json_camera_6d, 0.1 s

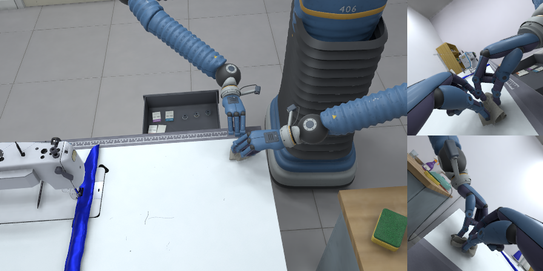R 118 22 1284, 9 99 15, 2 14 -99, 7, tips 16 25 145, 16 57 142, 6 36 74, -9 31 69. L 123 49 1267, -47 42 78, 87 8 48, 18, tips 16 -18 144, 15 -67 142, 6 -34 81, -9 -32 70. Camera 1148, -5 -64 -77
{"right": {"position": [0.118, 0.022, 1.284], "rotation": [0.996, -0.091, 0.006, 0.019, 0.144, -0.989], "gripper": 0.007, "thumb": [0.016, 0.025, 0.145], "index": [0.016, 0.057, 0.142], "middle": [0.006, 0.036, 0.074], "ring": [-0.009, 0.031, 0.069]}, "left": {"position": [0.123, 0.049, 1.267], "rotation": [-0.138, -0.905, 0.403, 0.874, 0.080, 0.480], "gripper": 0.018, "thumb": [0.016, -0.018, 0.144], "index": [0.015, -0.067, 0.142], "middle": [0.006, -0.034, 0.081], "ring": [-0.009, -0.032, 0.070]}}

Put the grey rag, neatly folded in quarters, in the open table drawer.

{"right": {"position": [0.118, 0.022, 1.284], "rotation": [0.996, -0.091, 0.006, 0.019, 0.144, -0.989], "gripper": 0.005, "thumb": [0.014, 0.026, 0.145], "index": [0.015, 0.057, 0.142], "middle": [0.006, 0.036, 0.077], "ring": [-0.009, 0.032, 0.070]}, "left": {"position": [0.122, 0.051, 1.270], "rotation": [-0.137, -0.905, 0.403, 0.873, 0.082, 0.481], "gripper": 0.022, "thumb": [0.012, -0.012, 0.143], "index": [0.015, -0.067, 0.142], "middle": [0.006, -0.034, 0.080], "ring": [-0.009, -0.032, 0.070]}}
